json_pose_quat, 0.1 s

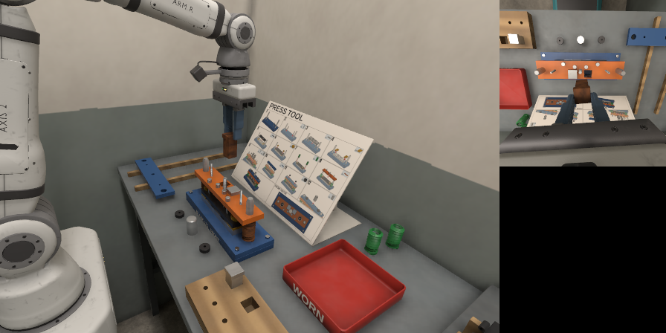R 506 53 257, 1 1 -100, -11 99 1, 28. Base. Camera 187 -529 490, 48 76 -44, 85 -52 4
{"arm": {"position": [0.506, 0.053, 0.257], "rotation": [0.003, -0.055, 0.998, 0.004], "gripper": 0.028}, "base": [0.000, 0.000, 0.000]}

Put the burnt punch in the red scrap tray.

{"arm": {"position": [0.516, 0.012, 0.288], "rotation": [0.003, -0.083, 0.997, 0.000], "gripper": 0.000}}
